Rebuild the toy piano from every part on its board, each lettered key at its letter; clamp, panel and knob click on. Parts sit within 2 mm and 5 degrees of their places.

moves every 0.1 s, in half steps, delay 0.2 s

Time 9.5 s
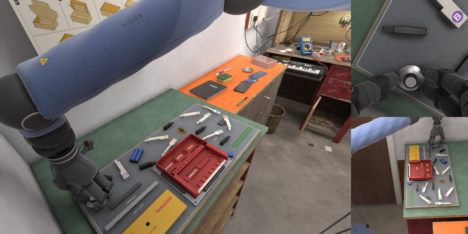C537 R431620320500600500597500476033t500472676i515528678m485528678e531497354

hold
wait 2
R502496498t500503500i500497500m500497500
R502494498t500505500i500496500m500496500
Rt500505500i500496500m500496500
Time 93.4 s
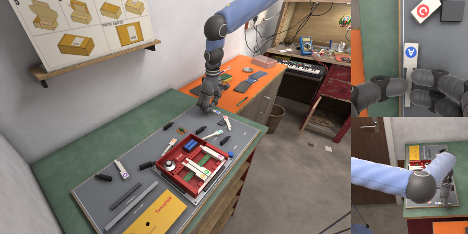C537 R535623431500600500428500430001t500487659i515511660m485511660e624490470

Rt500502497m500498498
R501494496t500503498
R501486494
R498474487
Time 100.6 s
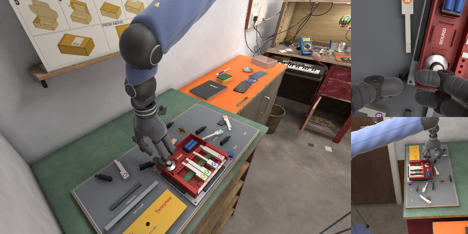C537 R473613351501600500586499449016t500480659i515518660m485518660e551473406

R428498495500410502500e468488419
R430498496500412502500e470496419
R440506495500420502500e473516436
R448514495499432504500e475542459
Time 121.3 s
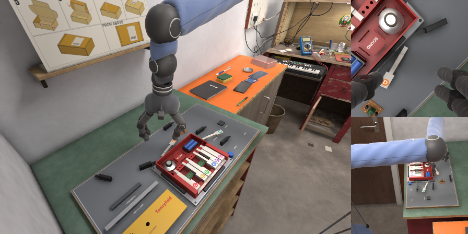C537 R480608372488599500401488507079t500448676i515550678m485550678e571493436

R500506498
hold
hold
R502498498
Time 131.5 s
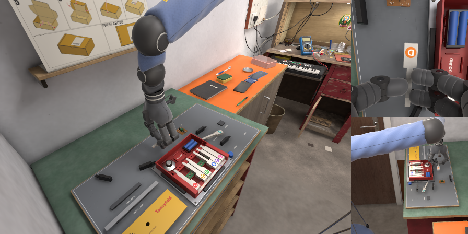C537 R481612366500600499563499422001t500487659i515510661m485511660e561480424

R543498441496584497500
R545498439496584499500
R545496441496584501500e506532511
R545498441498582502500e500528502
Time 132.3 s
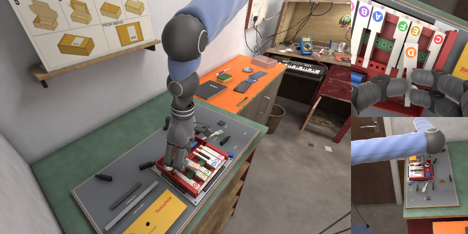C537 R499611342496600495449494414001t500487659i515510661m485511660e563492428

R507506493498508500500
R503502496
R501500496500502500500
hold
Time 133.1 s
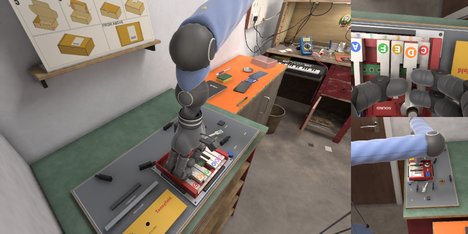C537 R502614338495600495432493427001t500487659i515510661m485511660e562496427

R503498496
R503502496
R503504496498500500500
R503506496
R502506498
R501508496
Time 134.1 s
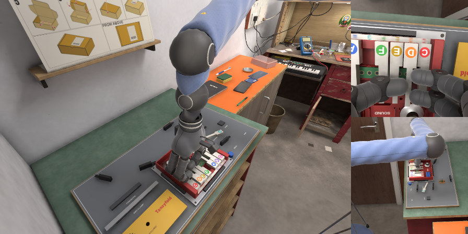C537 R502617337495600494432492427001t500487659i515511661m485511660e562498428

hold
hold
R500500498t500502499i500498499m500499500
Rt500501500i500499500
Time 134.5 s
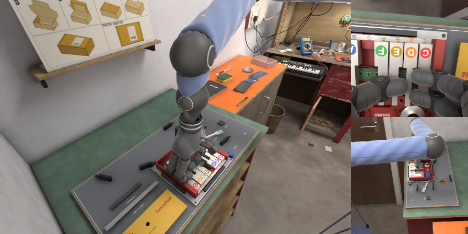C537 R502617337495600494432492427001t500487659i515511661m485511660e562499428

Rt500499500i500501500m500501500
Rt500497500i500503500m500503500
Rt500495500i500504500m500504500
Rt500494501i500506500m500506500
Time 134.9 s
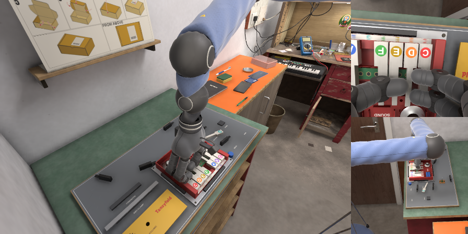C537 R502617337495600494432492427002t500487658i515511661m485511661e562499428

Rt500494501
Rt500495501i500503499
Rt500496501m500502499
hold
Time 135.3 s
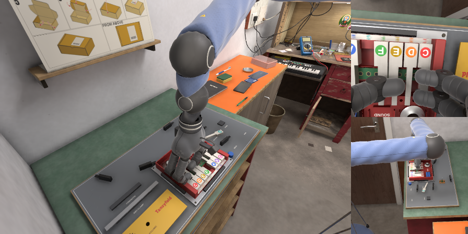C537 R502617337495600494432492427012t500482658i515517661m485516660e562499428

R502498498
R502494498
R500490498t500498502m500499501
R501484496t500500501
R501480496t500502500
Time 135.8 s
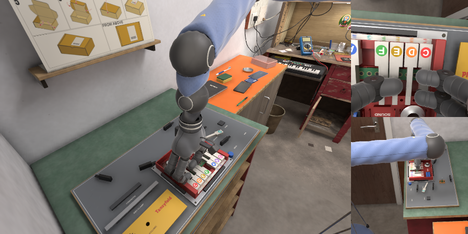C537 R502617337495600494432492427016t500479659i515517660m485518659e563499428

R502476498t500503499
R502476498
R500480498
R501486496
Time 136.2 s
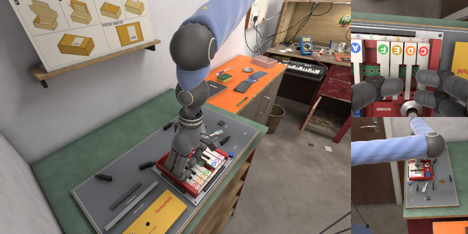C537 R502613337495600494432492427014t500481659i515517660m485517660e563497428

hold
hold
hold
R502490500500502500500t500494500i500506500m500506500
R505484505500504500500t500486500i500514500m500515500
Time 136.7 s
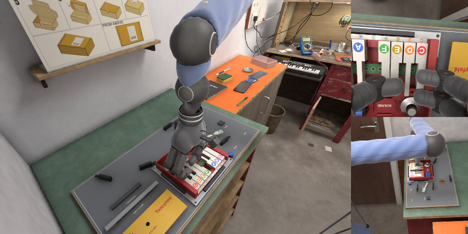C537 R502611337495600494432492427013t500481659i515517660m485517660e563495428

R511476518500512502500t500482504i500521508m500522508
R520472534497522504500t500481513i500525518m500526517e541490546
R532478559495536505500t500481516i500520515m500520515e562496564
R543490579495548507500t500487512i500511508e581508580
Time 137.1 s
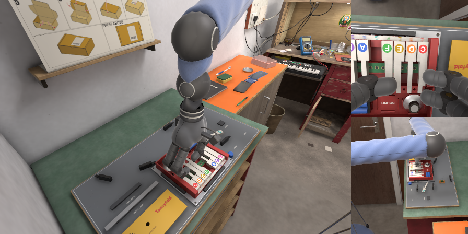C537 R503609339494600494429492430039t500469660i515530662m485530663e565494430

R550496596494558511500e600518589
R555498603496564513500e612518591
R555500603498566514500e610518581
R553502599498562512500t500499499e602516567
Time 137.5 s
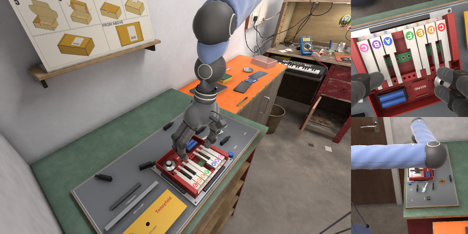C537 R511606355486599493411485457078t500449677i515551678m485551678e582494446

R544508585500554510500t500499500e586514552
R537518567501542508500e566518538
R523518543501528504500
R514512523502516502500
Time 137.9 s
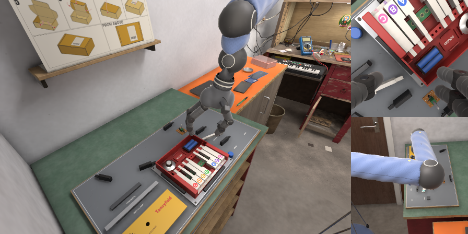C537 R522607376475597500403475501079t500449676i515551678m485551678e603497461

R506504509502508502500
R506502503
hold
hold
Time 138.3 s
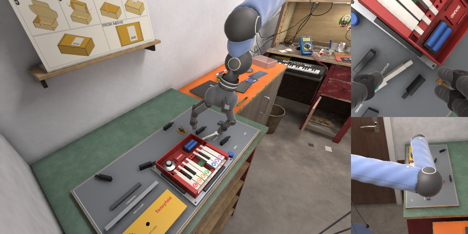C537 R525610383473596504405473515080t500448677i515551678m485551678e609499464

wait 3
R502504498502502500500
R502510498
R503516496
R503516496
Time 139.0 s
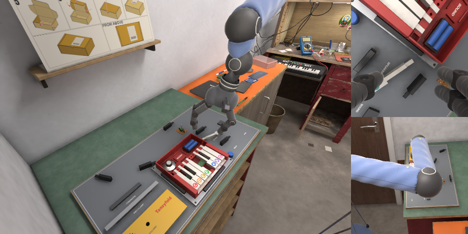C537 R525611384473596505405472515080t500448677i515551678m485551678e609500464

R503514496
R503510496
R503506496
R500502498
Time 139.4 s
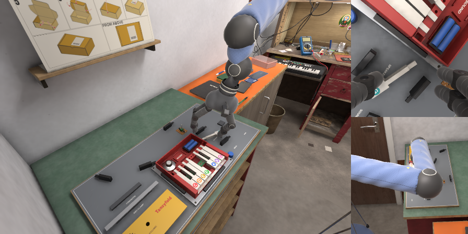C537 R526615384473596505405472516080t500448677i515551678m485551678e608502463

R496498501
R491498506
R488498510
R486496512
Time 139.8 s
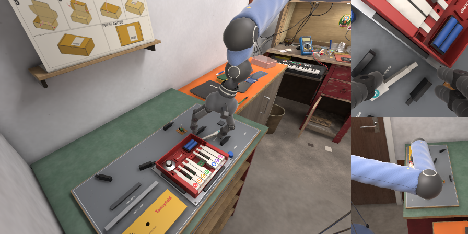C537 R525616384473596505405472516080t500448677i515551678m485551678e608503463

R481496513e504494503
R482496511
R489496506
hold
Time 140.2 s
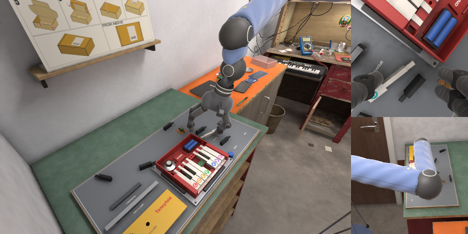C537 R522616387473596505405472516080t500448677i515551678m485551678e608502464

R505494497
R507488493
R505480495
R503472496
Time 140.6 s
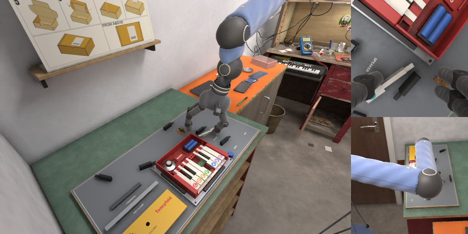C537 R521616388473596505405472516080t500448677i515551678m485551678e608502464

R500470498
R500470498
R500480498
hold
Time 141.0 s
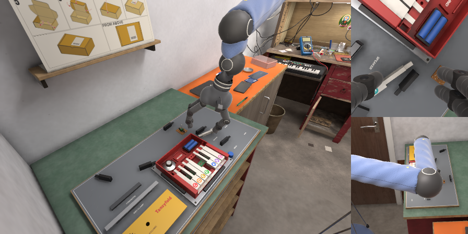C537 R521611388473596505405472516080t500448677i515551678m485551678e609500464

hold
R502498498500492500500t500504499i500496500m500496500
R506498499500482498500t500510491i500488488m500488488
R510496502501468496500t500512486i500488487m500488487
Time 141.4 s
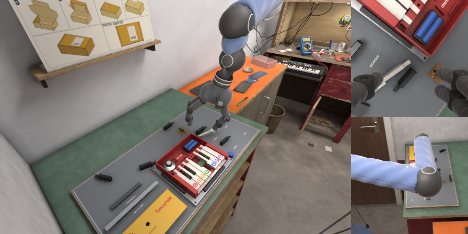C537 R521609388473596505405472516080t500448677i515551678m485551678e609499464

R512496502499452494500t500512484i500488485m500488485e530498515
R513496504500432490500t500510490i500489492m500489492e530492513
R515496505502418490500i500489496m500489496
R517498507504412491500i500494499m500494499
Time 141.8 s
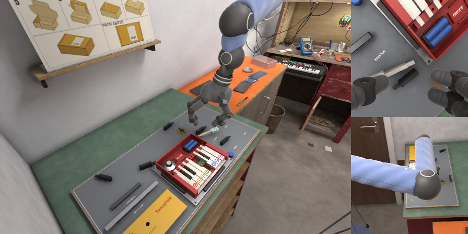C537 R522609388475597499403475494052t500462663i515536664m485536664e613499466

R517496507506410491500t500502500i500494499m500494499e498488498
R517496505508408489500t500505501i500495500m500495500e483480493
R520496504508408491500t500506501i500495500m500495500e478478488
R520496504509408494500t500506500e476480488
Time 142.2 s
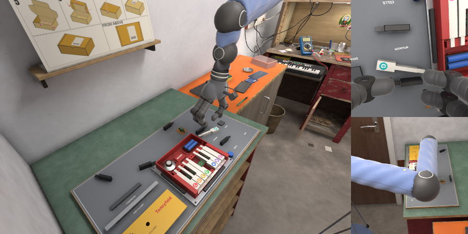C537 R526609390486598490424483437035t500469658i515526660m485526660e616496467

R519498505511410496500e472482485
R518500503513410498500t500499500e470480485
R520510504513414498500t500501499i500497499m500497499e472488485
R518522503510426500500t500502500i500500499m500500499e481500491
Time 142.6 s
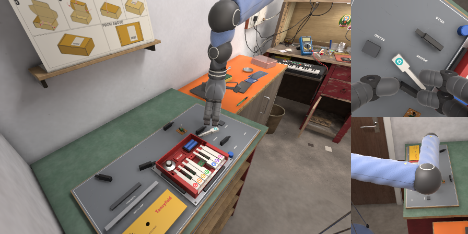C537 R530609391497600491480491403023t500475659i515521660m485521660e611491464

R514534500508440501500t500503499i500498499m500498499e483510491
R510530500506460501500t500502500i500501500m500501500
R506518499504478501500i500501501m500501501
R502508498502490502500
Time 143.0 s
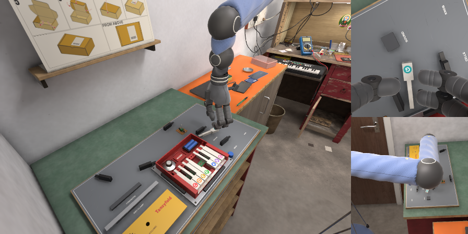C537 R533614392500600498534498406021t500477658i515520659m485520659e606490462

R502504498
R502500498500498500500
hold
hold
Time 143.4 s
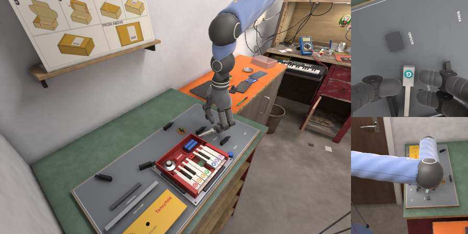C537 R534617392500600500544500410020t500478658i515521660m485521660e606491462

hold
hold
R500502498
R500508498
R500512498
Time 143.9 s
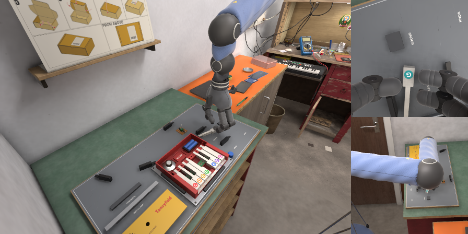C537 R534617392500600500545500411020t500478658i515521660m485521660e605491462

R500514498
R500514498
R500514498
R500508498
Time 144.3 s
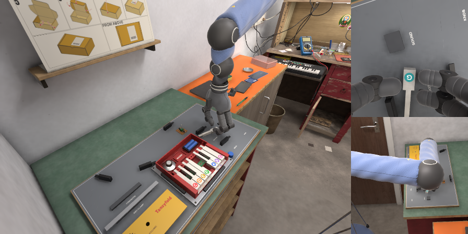C537 R534621393500600500545500411020t500478658i515521660m485521660e605493462

R503504496
hold
hold
hold
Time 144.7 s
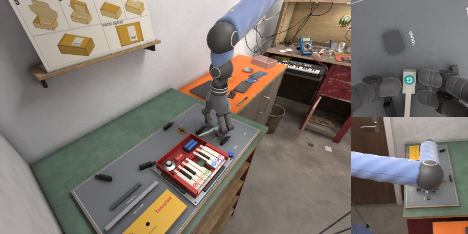C537 R534623392500600500545500411020t500478658i515521660m485521660e604495461

R500498498t500505500i500495500m500495500
hold
Rt500504500i500495500m500495500
Rt500503500i500495500m500495500
Rt500499500i500499500m500499500
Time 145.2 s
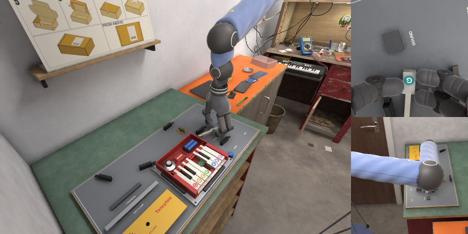C537 R534623392500600500545500411012t500482658i515517660m485517660e604495461

Rt500501499i500499499m500499499
Rt500502497i500499498m500499498
Rt500502498
R502490498t500503499i500497499m500497499
R503480496
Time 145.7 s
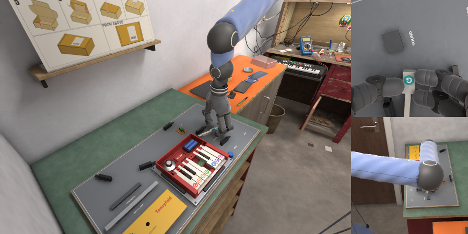C537 R534623393500600500545500411011t500482658i515515660m485515660e604495461

R500462490500504500500
R496444479500512500500e495472495
R491440462502524500500
R486452443502538500500
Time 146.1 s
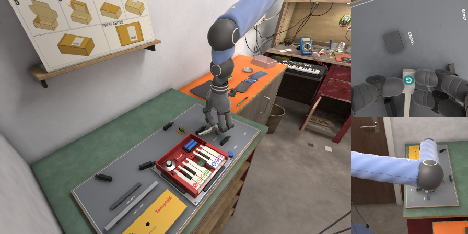C537 R534619392500600500544500410011t500481659i515515660m485515660e605493462

R479470423500552500500
R474486406500564500500e430506457
R472496393500572500500e418508445
R471498387500574500500
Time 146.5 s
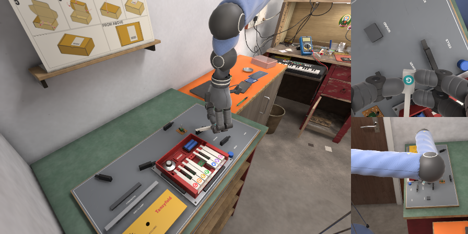C537 R531610381499600500519500402011t500481659i515515660m485515660e597489457

R473498390500572500500e417500432
R476498396500570500500e418476424
R478504409500562500500e429460430
R484514428498548502500e447480442
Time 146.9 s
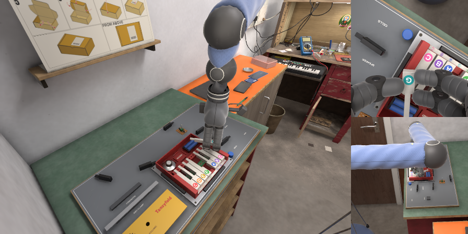C537 R524610359499600500467500406011t500481659i515515660m485515660e579490444

R488518453498532502500
R496516477498518502500
R498508489500508500500
hold
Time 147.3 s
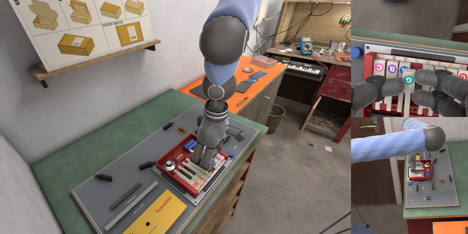C537 R520612343499600500435500424011t500481659i515515660m485515660e566485431

R501500494
R501498496500500502500
hold
hold
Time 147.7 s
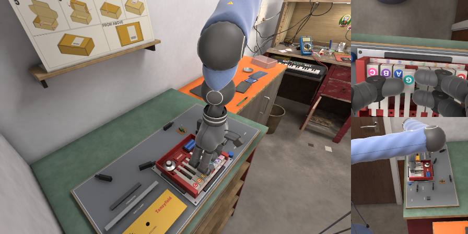C537 R520614342500600500432500426011t500481659i515515660m485515660e565486429

hold
hold
R501500496504502501500
R499502494507502505500
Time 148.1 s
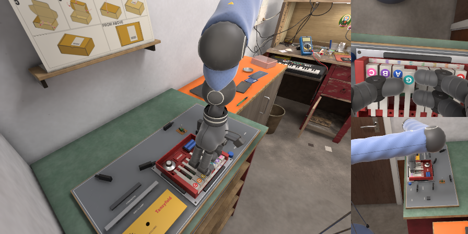C537 R520614342499600500432499426011t500481659i515515660m485515660e565486430

R499504494507502505500t500504497
R501506494
R503508496
R502508498502500500500
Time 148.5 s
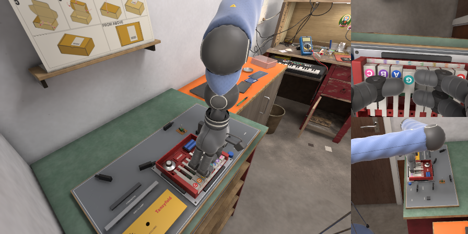C537 R519615341497600504431501427011t500482659i515515660m485515660e563486427

R500508498
R500506498
R502504498
hold
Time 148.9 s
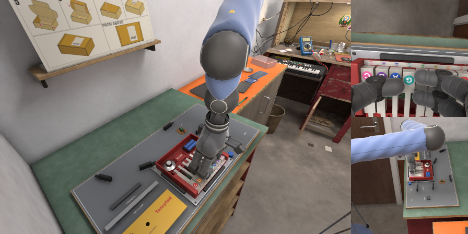C537 R519617341497600505431501427011t500482658i515515660m485515660e562488426

hold
R500498498
hold
hold
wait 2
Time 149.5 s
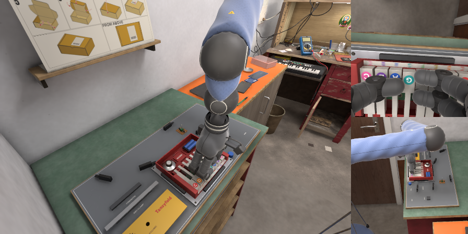C537 R519617341497600505431501427011t500482658i515515660m485515660e562488426

hold
Rt500502499i500499500m500499500
Rt500499500i500499500m500499500
Rt500498500i500502500m500502500
Rt500497500i500503500m500504500
Rt500498500
Rm500502500
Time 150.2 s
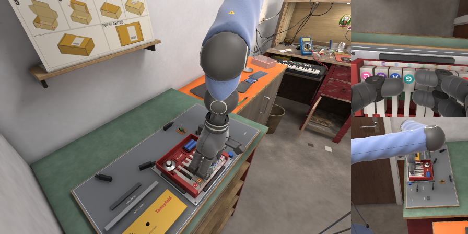C537 R519617341497600505431501427013t500480658i515516660m485516660e562488426

R500494498i500502501
R498488498
R489480496500498500500i500502500m500501500
R470476497500494500500i500501500
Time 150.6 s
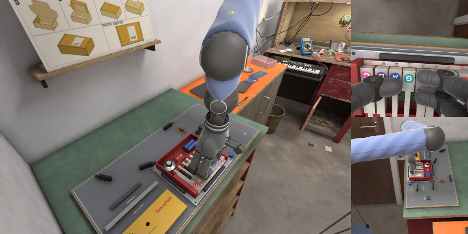C537 R519617341497600505431501427017t500479658i515518660m485519660e562488426

R444478496500490500500
R418488493498486498500
R394494491498482498500e467498456
R378498490498480500500e461494444
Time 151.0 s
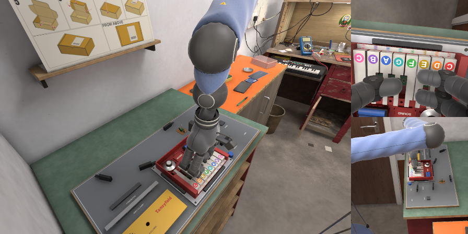C537 R510613341497600504435501424018t500479658i515519660m485519660e561486425

R368496489498478500500
R366496490498476500500
R365496492500476502500
R365498492500476502500e451506410
